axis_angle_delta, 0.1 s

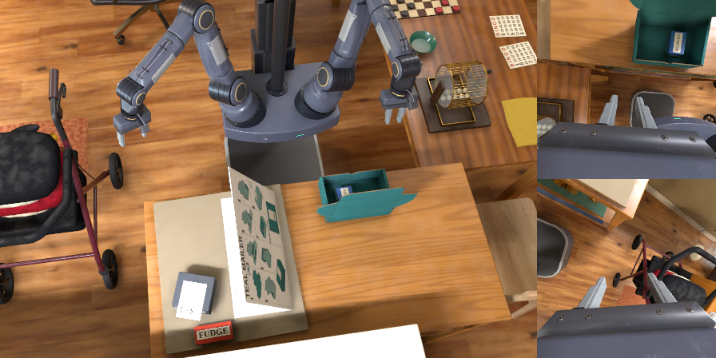R 248 -537 1053, 15 -20 -97, 48 -84 25, 71. L 311 335 1086, 25 0 -97, 0 -100 0, 30. Base. Camera 1107 -234 2575, -39 8 -92, 14 99 2

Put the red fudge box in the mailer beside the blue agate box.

right position: 0.1 0.0 0.0
left position: 0.0 0.0 0.0; rotation: -0.71 0.70 0.08 0.1
base: -0.2 -0.9 2.0
